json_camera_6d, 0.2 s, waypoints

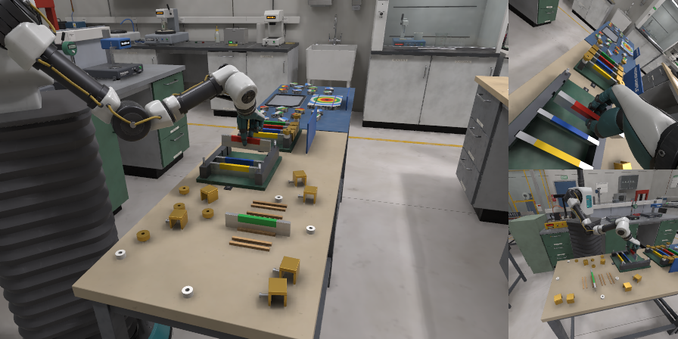R -28 -95 1178, -4 90 44, 27 -42 87, 5, tips 15 36 124, 24 56 125, 6 56 125, -10 43 56, -22 42 51. Base. Camera 1381, -1 -90 -43
{"arm": {"position": [-0.028, -0.095, 1.178], "rotation": [-0.962, -0.150, 0.226, 0.269, -0.418, 0.867], "gripper": 0.005, "thumb": [0.015, 0.036, 0.124], "index": [0.024, 0.056, 0.125], "middle": [0.006, 0.056, 0.125], "ring": [-0.010, 0.043, 0.056], "little": [-0.022, 0.042, 0.051]}, "base": [0.000, 0.000, 0.000]}

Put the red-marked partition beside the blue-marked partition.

{"arm": {"position": [-0.035, -0.096, 1.210], "rotation": [-0.962, -0.151, 0.226, 0.269, -0.421, 0.866], "gripper": 0.000, "thumb": [0.016, 0.055, 0.117], "index": [0.022, 0.046, 0.122], "middle": [0.005, 0.045, 0.120], "ring": [-0.010, 0.043, 0.055], "little": [-0.022, 0.042, 0.051]}, "base": [0.000, 0.000, 0.000]}
